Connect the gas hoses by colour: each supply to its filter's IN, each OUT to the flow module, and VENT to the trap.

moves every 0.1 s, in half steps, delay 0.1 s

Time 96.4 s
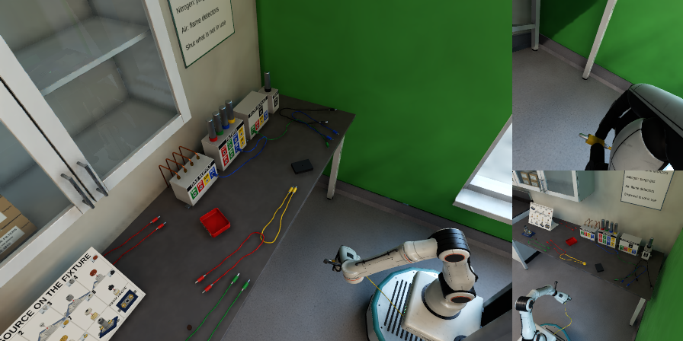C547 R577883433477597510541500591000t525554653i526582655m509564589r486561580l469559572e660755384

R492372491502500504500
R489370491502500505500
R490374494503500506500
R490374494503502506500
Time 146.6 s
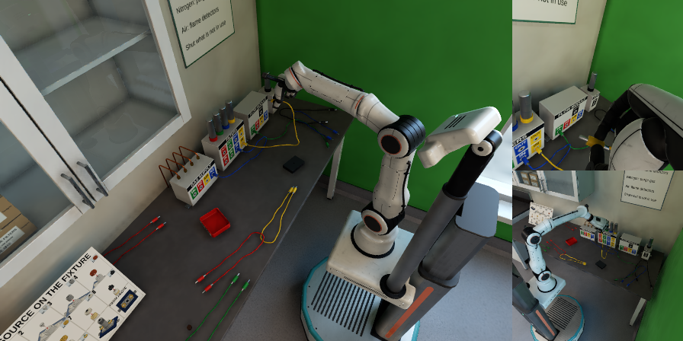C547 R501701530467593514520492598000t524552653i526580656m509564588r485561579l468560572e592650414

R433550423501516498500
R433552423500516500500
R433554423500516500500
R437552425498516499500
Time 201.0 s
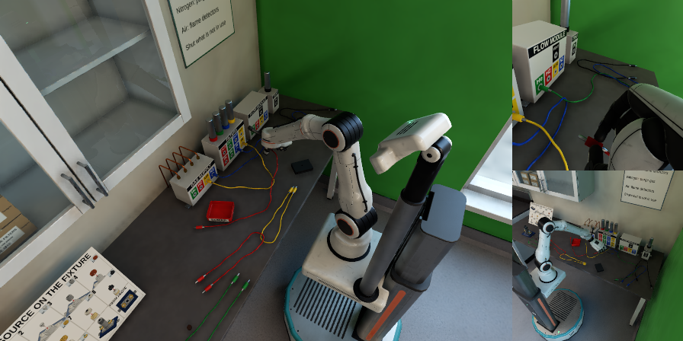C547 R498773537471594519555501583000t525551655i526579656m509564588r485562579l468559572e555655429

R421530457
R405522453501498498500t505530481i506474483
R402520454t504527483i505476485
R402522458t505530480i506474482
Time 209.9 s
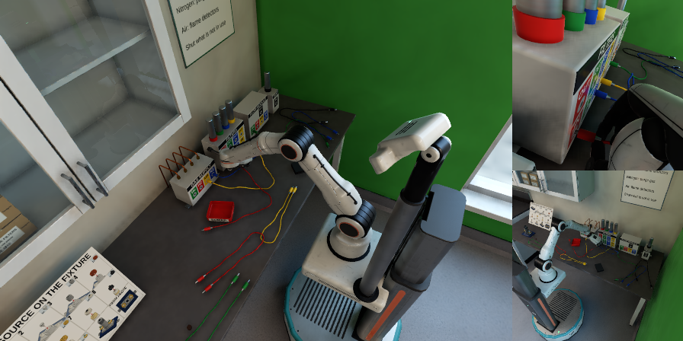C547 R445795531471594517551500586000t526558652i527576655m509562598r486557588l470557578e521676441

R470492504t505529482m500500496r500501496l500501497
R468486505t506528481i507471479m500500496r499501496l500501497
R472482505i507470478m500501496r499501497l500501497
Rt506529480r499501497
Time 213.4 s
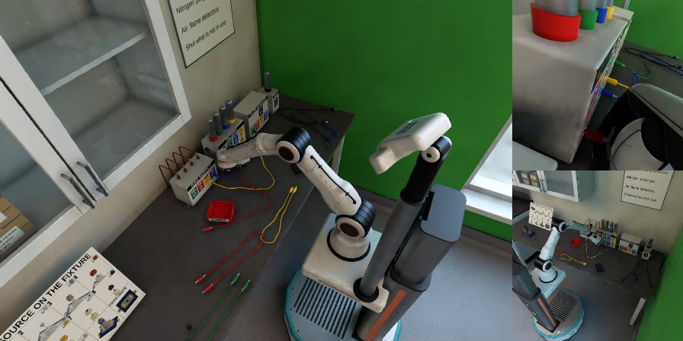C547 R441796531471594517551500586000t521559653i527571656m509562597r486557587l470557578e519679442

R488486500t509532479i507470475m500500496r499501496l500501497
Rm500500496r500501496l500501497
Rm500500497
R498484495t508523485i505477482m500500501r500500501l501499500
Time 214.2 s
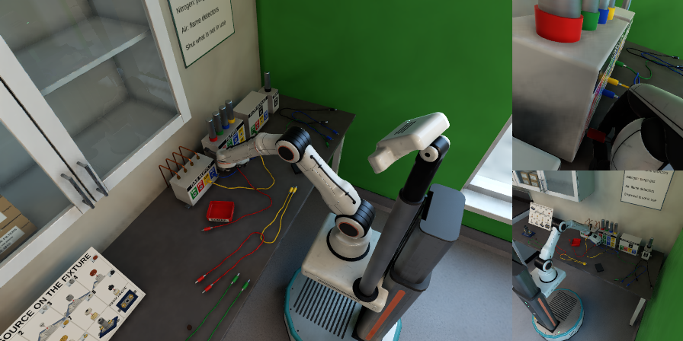C547 R442796531471594516550501587000t522558652i526576656m509560597r486558587l470556579e519678441

R515496497i499507500m500503507r500498504
R504500500i500502500m500501502l500500502
Ri500499500r500500501
hold
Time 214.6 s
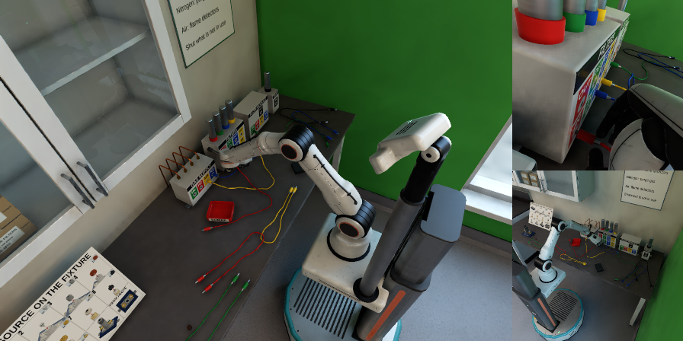C547 R445795530470594517550500587008t524546654i525589657m509562606r486557594l469555584e521676441

R503498499
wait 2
Rt501505500i501495500
hold
Rt500504500i500495500
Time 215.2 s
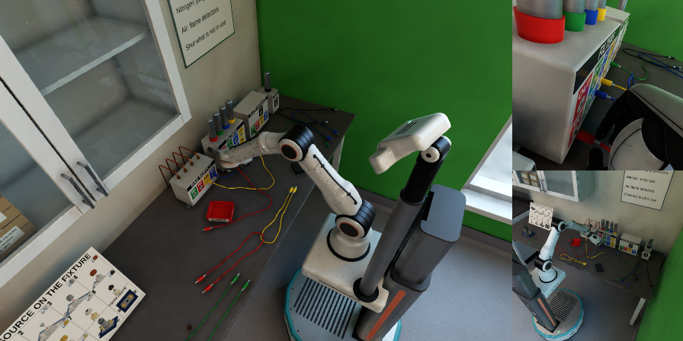C547 R445795531470594517550500587002t525550654i526584657m509562606r486557594l469555585e521676441

Rt500503500i500495500
Ri500495500
Rt500503500i501495500
Rt500504500i501495500
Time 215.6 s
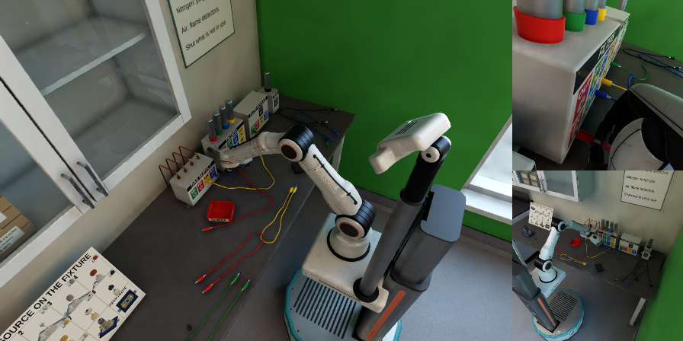C547 R445795530470594517550500587000t524552655i526579657m509562606r486557594l469555585e521676441

Rt500504500i501495500
Rt500500499i500499499
Rt501509495i501490494m500500498r500500498l501501498
Rt503519490i504481488m500499495r500500496l501501496
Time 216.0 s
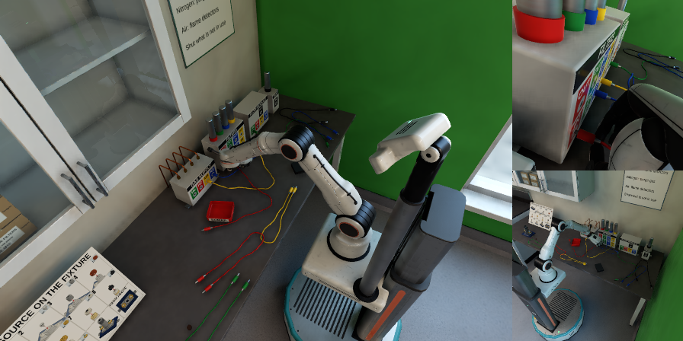C547 R445795530470594517550500587000t524554655i527576657m509562606r486557594l469555585e521676441

Rt504525486i505476484r500500496
R497496501t504523487m500500495r500500496l501501496
R490494501t504525485i505478485m500500495r500500496l501501496
R485494503t505528482i506475482r500500496
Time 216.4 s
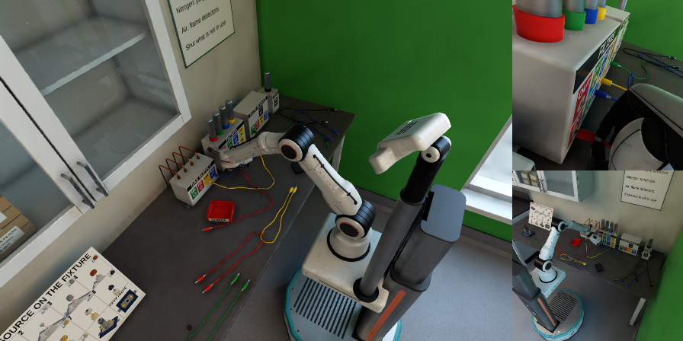C547 R445795531471594517550500586000t524558653i527572655m509561599r486557588l470557579e521677441

R479494504t506531479i507472479m500500496r500501496l500501497
R474492506m500500496r500501496l500501497
R472490505t506531479i507471478m500500496r499501496l500501497
R477486503m500500496r499501496l500501497
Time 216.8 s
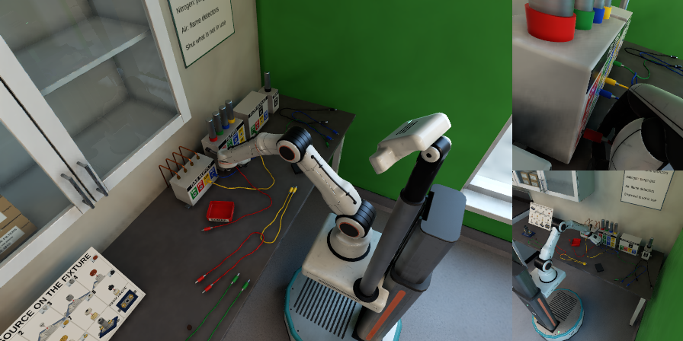C547 R442796531471594517551500586000t524559654i527572655m510562593r486558583l470558575e519679442

Rm500501497l500501497
Rt507532478m500501497r500502498
Ri507470477m500502498r500502498
hold
R494484499r499502499
R501484494
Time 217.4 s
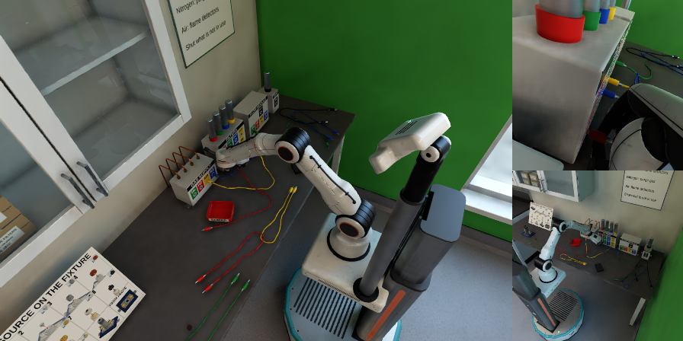C547 R441796532470594517550501586000t524559654i527573655m510564589r486560580l469559572e518679442

R504486493
R503486495
hold
hold
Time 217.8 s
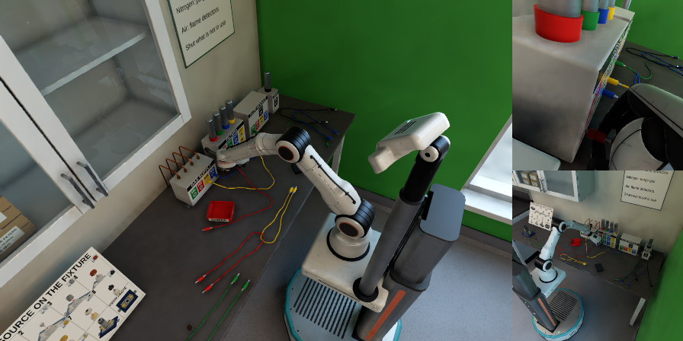C547 R441796531471594516550501587000t524559654i527573656m510564589r485561580l469559572e519679442

R500486496
Rt506529480i506472479m500500501l500500501
R503488499t503515489i503486489m500497505r500499502l501499502
R504488500t501496498i499505498m499498511r501497509l501497508
R506488501t501487501i498514501m499498513r501496512l501497511
R511488501i498513501m499500512r500498509l501498509
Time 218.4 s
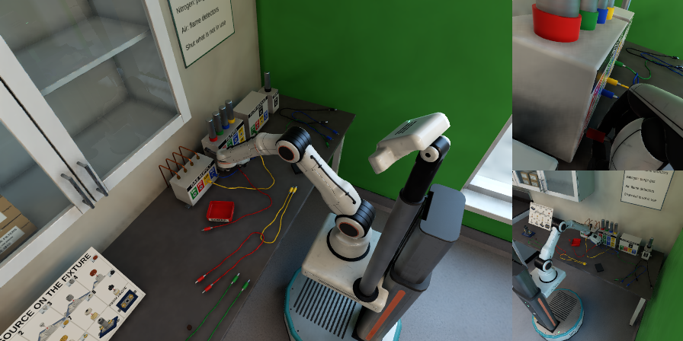C547 R442796531471594516550500587000t524558653i526576656m509561596r486559585l469557577e519678442

R513488498t500491502i499509500m500501509r500499506l501499505
R515496495
R515498495i500501500m500501501
R511496497i500498500m500500499
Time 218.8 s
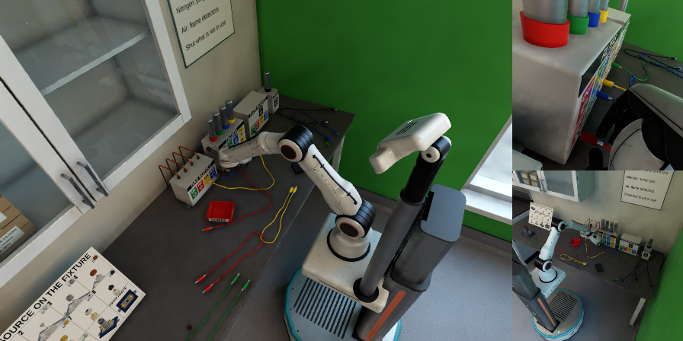C547 R444794531470594517550500587007t524547655i525589657m509562607r486557593l470555584e521676441

Ri500498500
hold
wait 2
R505502498t500505500i500495500
R505504498
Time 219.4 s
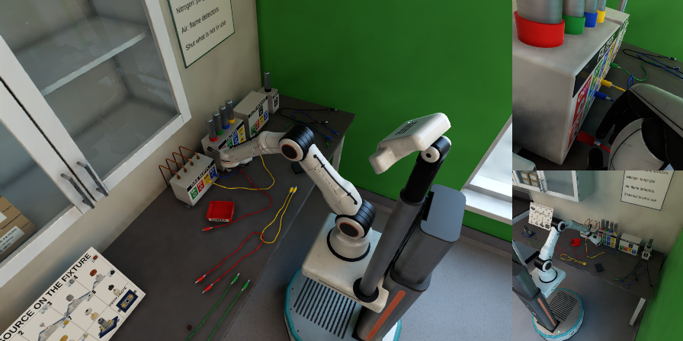C547 R445794530470594517550500587006t524547655i525587657m509562605r486557594l470555584e522676441

R499500502i500495500
R490494501t500503500i501495500
R487494502t500503500i501495500
R487496502t501498500i501494500
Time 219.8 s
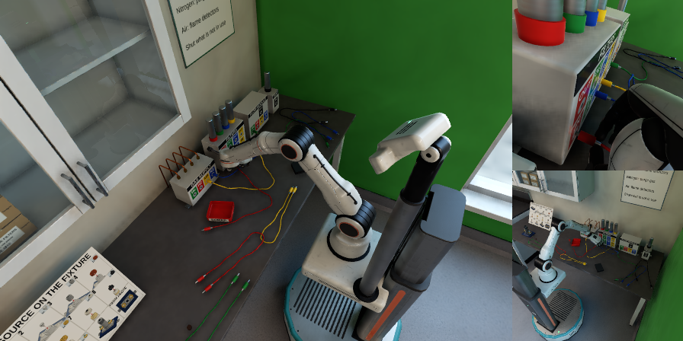C547 R445794531470594517550500587000t524551655i525582657m509562605r486557594l470555584e521676441

R485496503t502509495i502490494m500500498r500500498l500501499
R483496502t505522487i504479485m500500495r500500496l500501497
Rt507535478i507470476r500500496l501500496
Rt507533480i506470478m500500495r500500496l501501496
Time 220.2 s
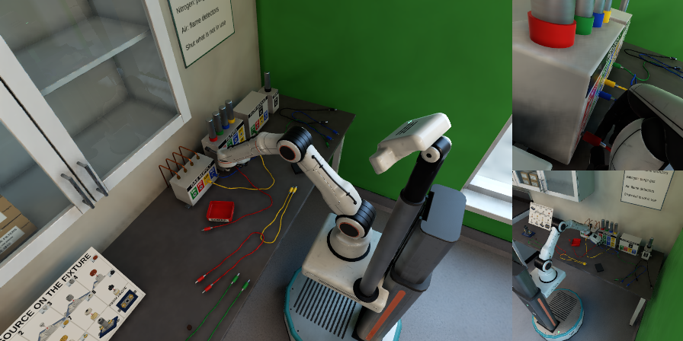C547 R443795531471594517550500586000t523552654i527580656m509562603r486557592l470556583e520678441

Rt507532482m500500496r500500496l501501496
Ri506472480m500500496r500500496l501501496
Rt509526484i506473482m500500497l500500498
R494480499t508521488i505478486m500500498
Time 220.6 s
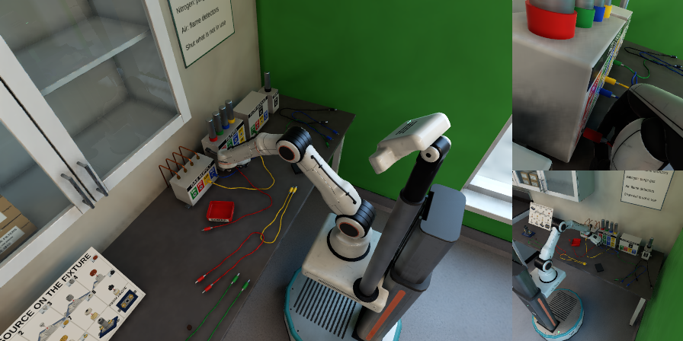C547 R443796531471594517551501586000t521561651i527574654m509562597r486557587l470557578e519678442

R500480496t505505496i501494495m500500503r499500503l501500502
R507484495t504490502i499509501l501498504
R515486495t504486503i498513501r499502506l501497504
R517488498t503487503i498512501m499500504r500501505l500498504
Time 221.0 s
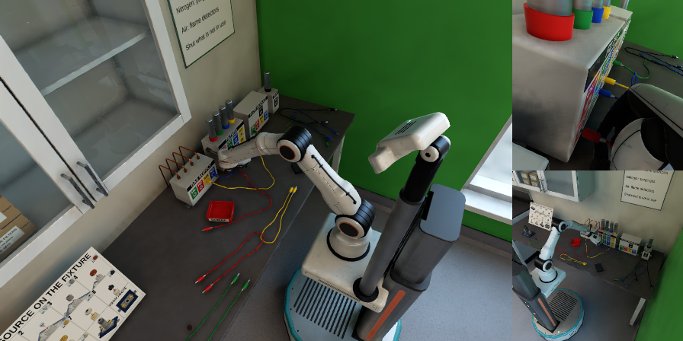C547 R443796530470594517550501587000t521559652i527576655m509562598r486557588l470556579e520677441

R513498501t501492502i499508502r500500503
R509504500i500502501m500500503r500500502l500501502
Rt500499500m500500503r500500502
Ri500498500m500500503l500501501
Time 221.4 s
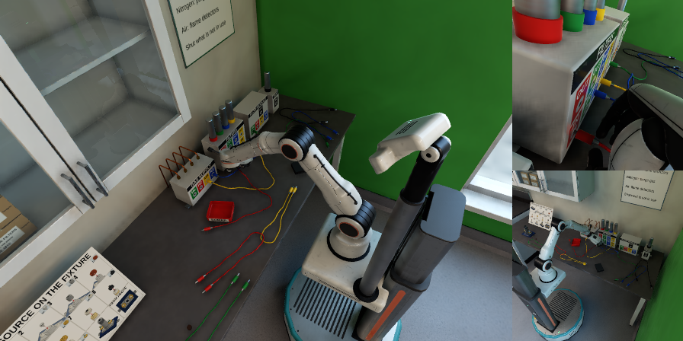C547 R446795530470594517550500587008t525545655i525588657m509562602r486557593l470554584e522676441

Rt500501500m500500503
Rt500502500
Rt500505500i501494500
R500498500
Rt500504500i501494500
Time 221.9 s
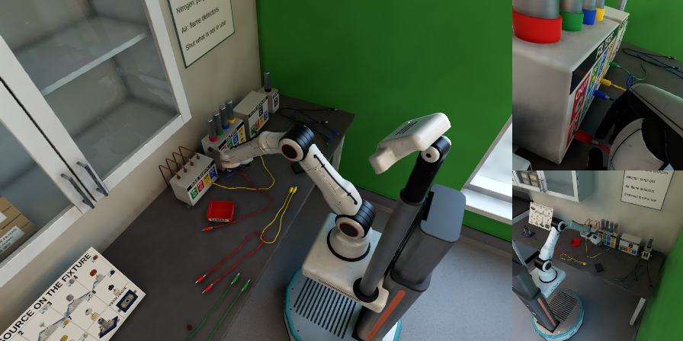C547 R446795530470594517550500587003t525549655i526584657m509561605r486558594l469555584e522676441

Rt500503500i500494499
Rt500503500i500494500
Rt500503500i500494500
Rt500504500
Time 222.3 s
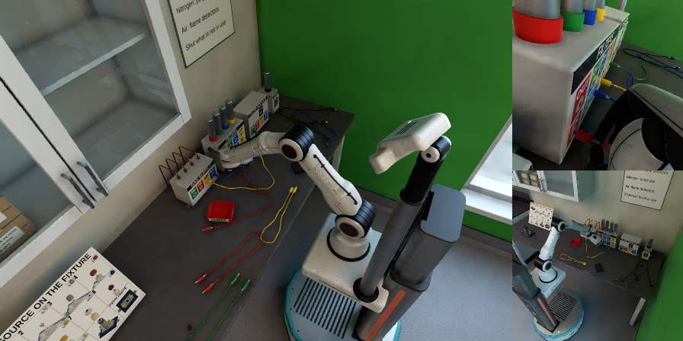C547 R446795530470594517550500587000t524552655i526578657m509561605r486558594l469555584e522676441

Rt500505499
R497498501t501507496i502492495m500500499r500500499l501501499
R492496502t502515492i503484490m500500496r500500496l501501497
R489496503t502515492i503483490m500499495l501501496
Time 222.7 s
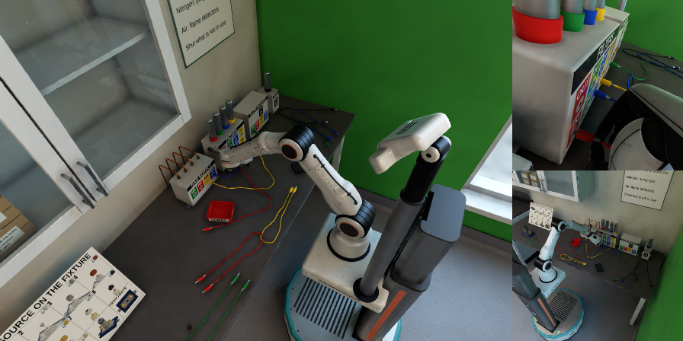C547 R446795531470594517550500587000t524556654i526575657m509561605r486558594l470555584e521676441

R485494503t503515492i503484490m500500495r500500496l501501496
R477490503t503519490i502481488m500500495r500500496l501501496
R475490504t505522487i504477484m500500496r500500496
R480488503t506526484i506474481m500500496r500501496l500501497
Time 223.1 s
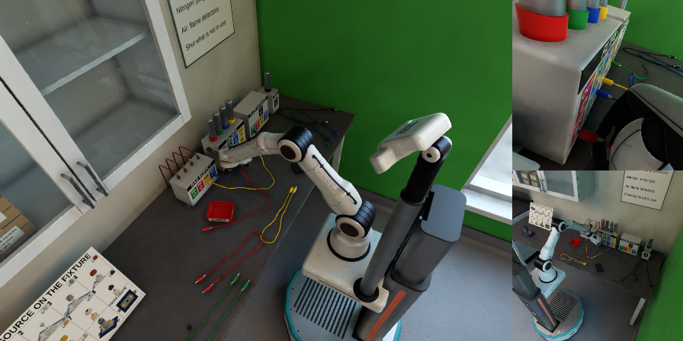C547 R444796531471594517551500586000t522559653i527572656m509562598r486558588l470557579e520678442

Rt508529481i507471477m500500496r500501496l500501497
Rt508531479i507469475m500500496r500501496l500501497
Rm500500496r499501496l500501497
Rm500501496r499501496l500501497
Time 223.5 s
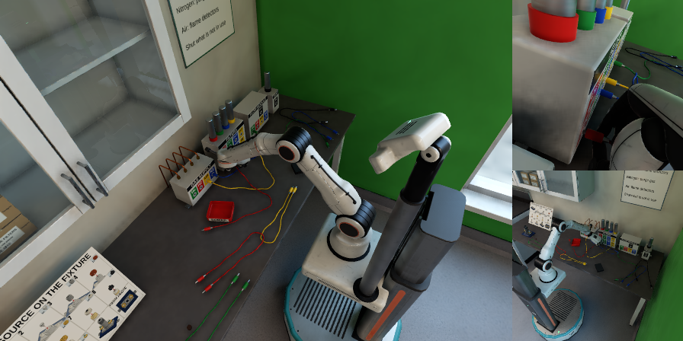C547 R442796531471594517550500586000t522559653i527572656m509562594r486558584l470558575e519678442

R497486498t508528481i507472477m500500498r500500498l500500499
R503486495t505514490i503486488m500500503r500499503l501498503
R509486492t503496499i499506498m500499507r500499506l501498505
R517488494t502487502i498515500m499500513r500499512l501498507
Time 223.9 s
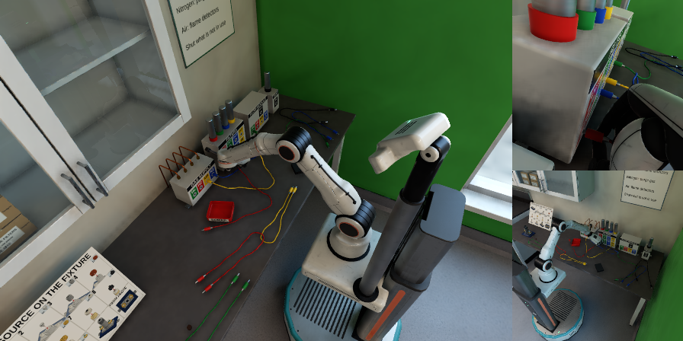C547 R443796531470594517550501587000t522559653i527573656m509562592r486558583l469557575e520678441

R518488496m499500512l500499505
R514492499t500491502i498510501m499501509
R510500499i499503500l500500502
Rm500500501l501500502
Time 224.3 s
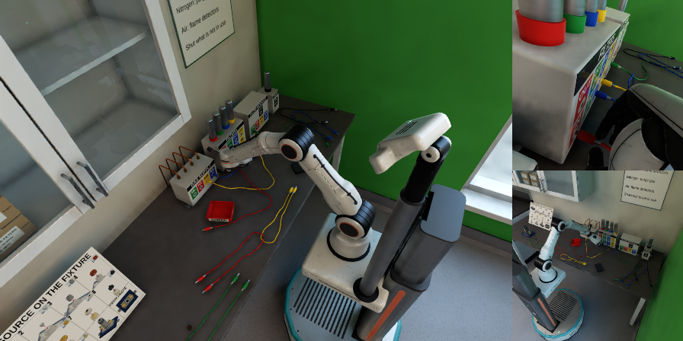C547 R445794530470594517550500587006t524547655i525587656m509562605r486557593l469556581e521676441

Ri500499500l501500503
Rm500500499
Rl500500502
Rt500505500i500496500
Ri500495500
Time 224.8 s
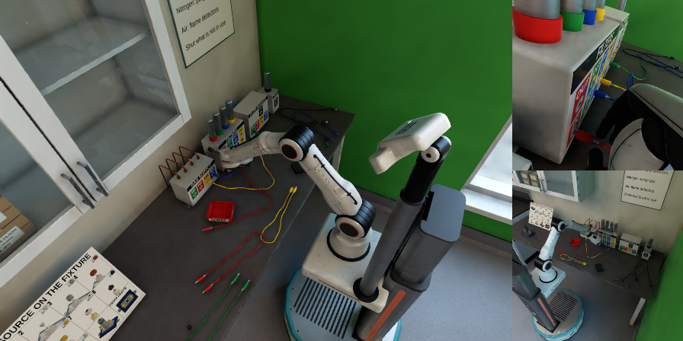C547 R446795530470594517550500587006t524547654i525587657m509562605r486557594l470556584e522676441

R502498501
Rt500503500i501495500
Ri501495500
Rt500502500i501495500
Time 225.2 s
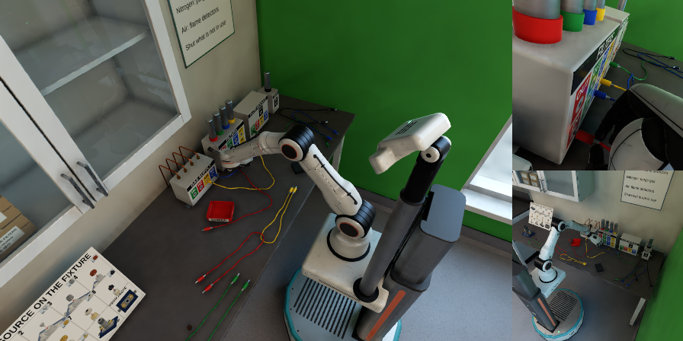C547 R446795531470594517550500587000t524552655i526581657m509562605r486557594l470556585e522676441

Rt500503500i501494500
Rt500504500i501494500
hold
Rt501504498i501495497
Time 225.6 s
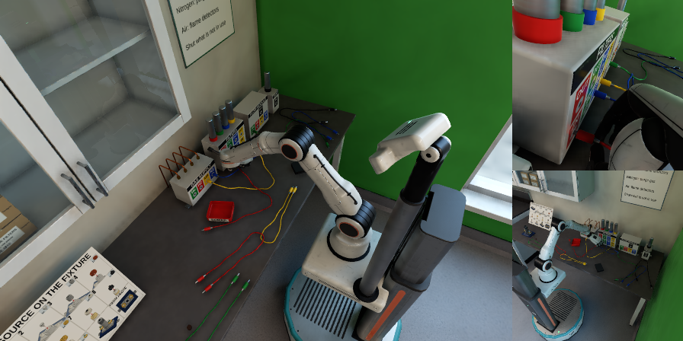C547 R446795531470594517550500587000t524555655i527576658m509562605r486557594l470556585e522676441

Rt503515492i503484490m500500497r500500497l501500497
Rt505526484i505475482m500500495r500500496
R498498499t505528482i506474480r500500496l501501496
R493494501t504526484i505477484m500500495r500500496l501501496
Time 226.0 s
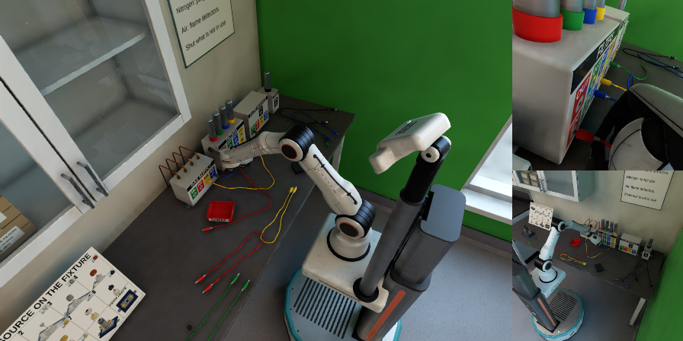C547 R446795531471594517550500587000t525558653i527571654m509562601r486557591l470556582e522676441

R487494502t503522488i504481488m500500496r500500496
R485494503t503519489i504482489m500500496r500500496l500501497
R479492504t504523486i505479486m500500496r500501496l500501497
R476492505t505526483i505476483m500500496r500501496l500501497
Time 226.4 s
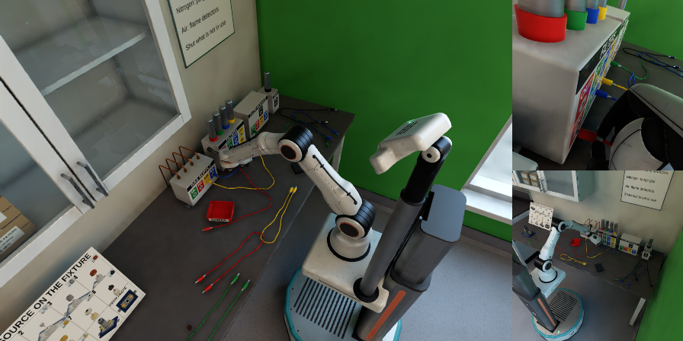C547 R444796531471594517551500586000t523558654i527572656m509562596r486557585l470557577e520678442

R480490503t506530480i506473479m500500496r500501496l500501497
Rt507532478i507470477m500500496r499501496l500501497
Rm500501496l500501497
Ri507470476r499502498l500501498
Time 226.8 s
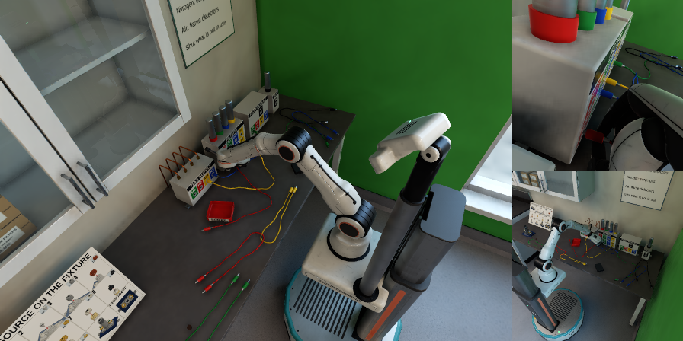C547 R442796531471594517550500586000t523559654i527572656m509563591r486559581l469559573e519679442

Rm500501498
Rr500502499
Rr500502499
R501486494
R507486492
R506488494t507532477
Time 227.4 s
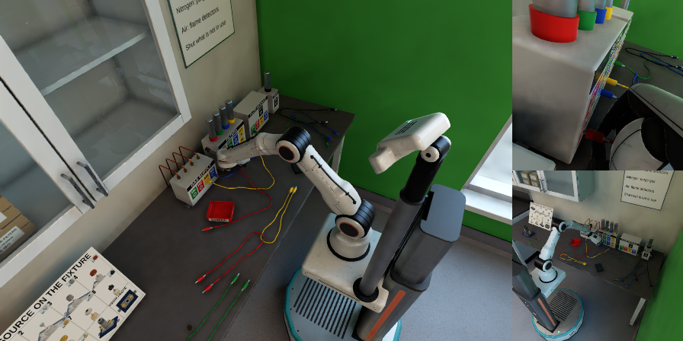C547 R442796531470594517550501586000t523559654i527572656m509564589r486561579l469560572e520678441

hold
hold
R498488499
R496490502t506527482i506475481m500500502r500499502l501499502
R500490504t503510492i502492492m500500506
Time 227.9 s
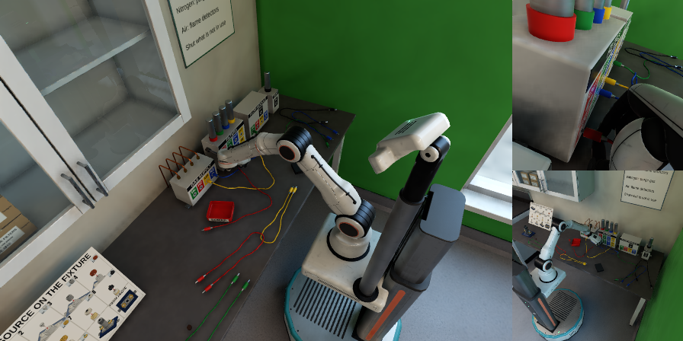C547 R443796531471594517550500586000t523559654i527572656m509564589r486561579l469560572e520678442

R505488503t502492500i499510500m500500509r500495509l501498506
R509486500t501488501i498514501m500499509r500498508l501497510
R513486498i498513501m500499508r500499506
R515492495t500492500i498509501m500500506r500500503
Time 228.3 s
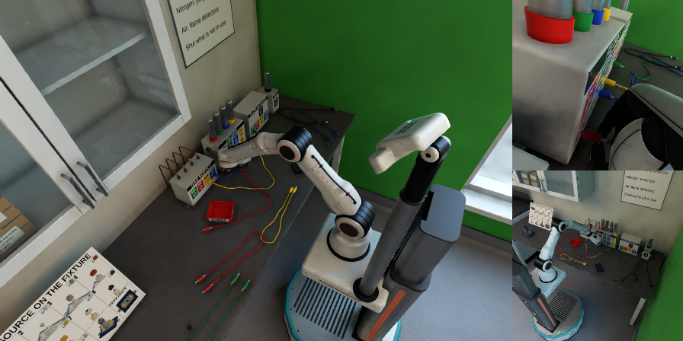C547 R443795531470594517550500587000t524553654i526581656m509563597r486557587l470557578e520677441

R515498495t500497500i499502501r500500503l500500502
Rt500499500m500500503r500500503l500500502
Ri500498500r500500503
Rm500499502r500500503
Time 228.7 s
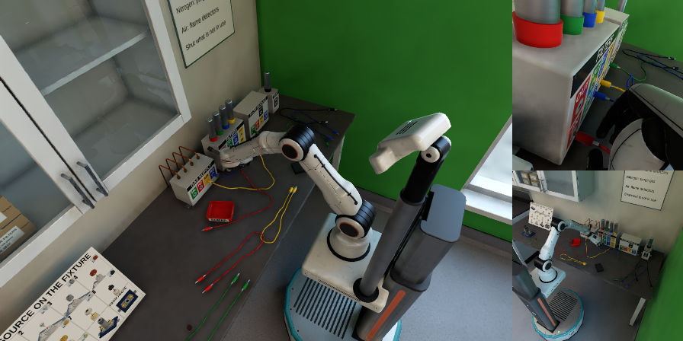C547 R446794531470594517550500587008t524546655i525588657m509563603r486558592l470556584e522675441

hold
Rt500503500i500496500
R503500499t501505500i501494500
hold
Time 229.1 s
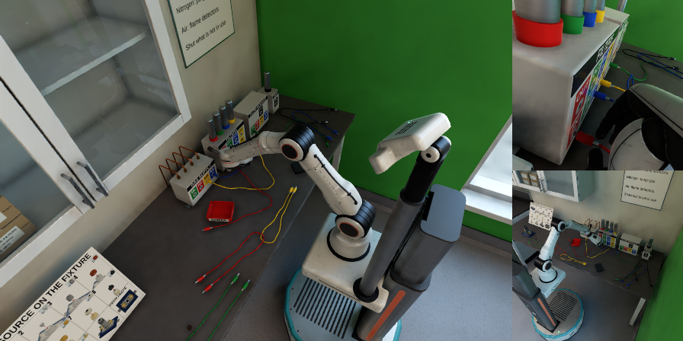C547 R446794531470594517550500587003t524548655i525584657m509562605r486557594l470556585e522676441

R497500501t500504500i501494500
R490498501t500503500i501494500
R487498502t500503500i501494500
R486496501t501503498i501495497r500500499l501500499
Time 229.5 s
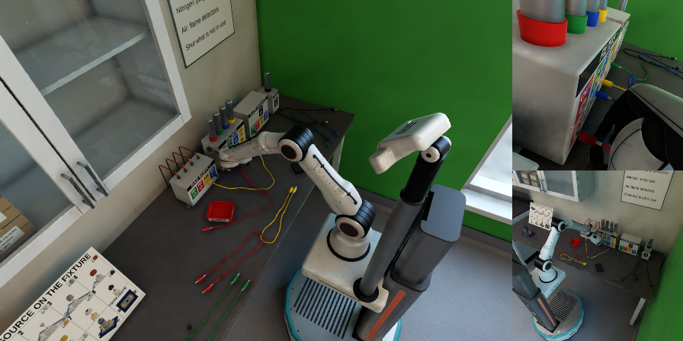C547 R444794531471594517550500586000t524551655i526579658m509562605r486557594l470556585e521676441

R483494502t503517491i503482489m500500497r500500496l501500497
R483496502t505529483i506471479m500500495l501500496
R485494503t507534480i506467475r500500496
Rt507532481m500500495r500500496l501501496
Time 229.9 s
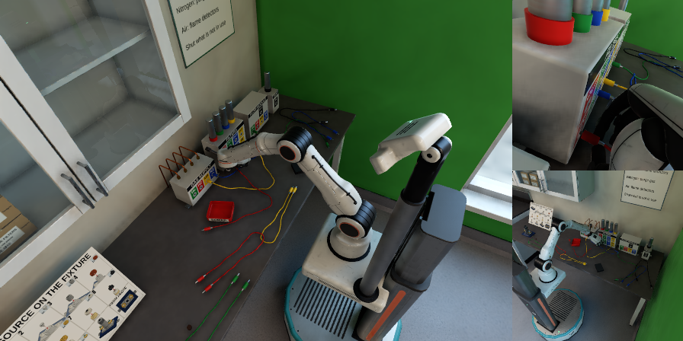C547 R443795531471594517551500586000t521558651i528575656m509562601r486557590l470556582e520678441

Rt509527483i506471479m500500496r500500496
Rt509527482m500500496r500500496l501501497
Rt509528482i506471479m500500496r500501496l500501497
Rt510529481i507470478m500500496r500501496l500500497
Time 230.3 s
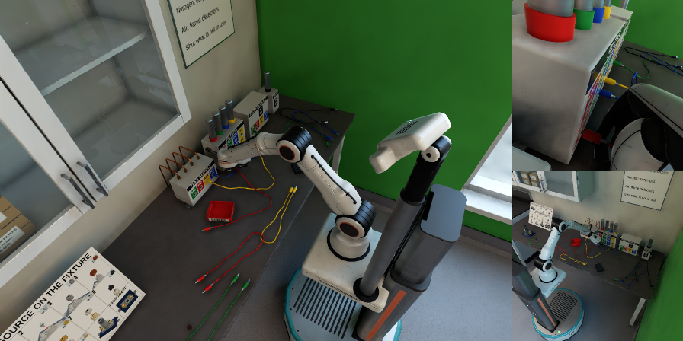C547 R443796531470594517551501586000t520560652i527572655m509562595r486557585l470557577e520678442

Ri507470477m500500496r499501496l500501497
R489484499t511530480m500500496r499501496l500501497
R496484495i507469476m500501497
R502484492m500502498r500502498l500501498
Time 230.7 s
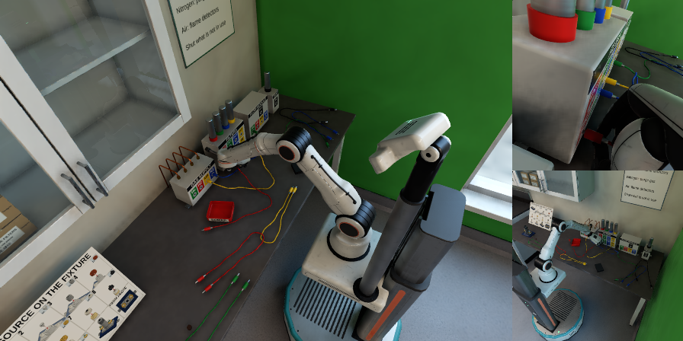C547 R443796531470594517550501586000t519561653i527572656m510563590r486558581l469558573e520678442

R504484493i507469475
Rt506502499i501497498m500500501r500502501l500500501
R500486496503500499500t506501499i500497498m500498505r500500504l501499504
Rt506506497i501493496m499498507r500499506l501498505
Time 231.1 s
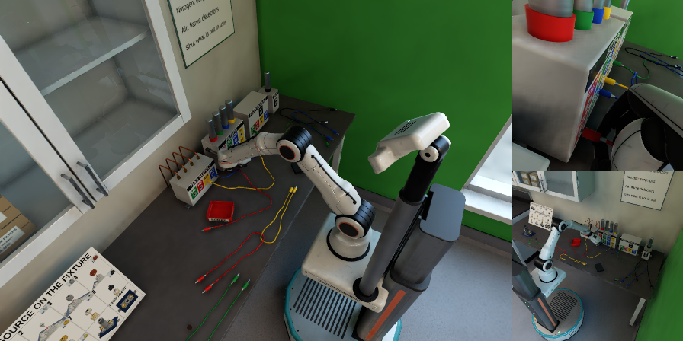C547 R443795530471594517550500586000t520560654i527574658m510563591r486560582l469559574e520677441

Rt510532478i508466472m499499505r500499503l501499503
Rt510532478m500501500r499500499l501500500
R503490499t508523485i506475480m500501501r499500500l501500500
R504490500t506504495i502495492m500499504r500499503l501498503
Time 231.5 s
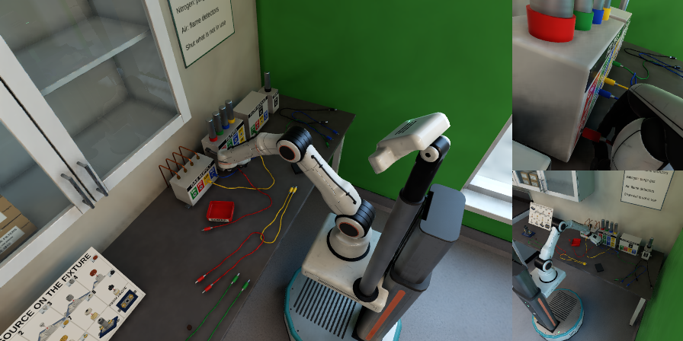C547 R443795530471594517550500586000t520561654i527573657m509562595r486559584l470558577e520677441

R509488500t505488500i499511499m500497507r500500506l501497505
R513488501t504486502i498514500m500498507r500500506l501497505
R512488500t502487503m500499506r500501504l500500502
R511496497t501492502i499506501m500501504r500500503l500500502
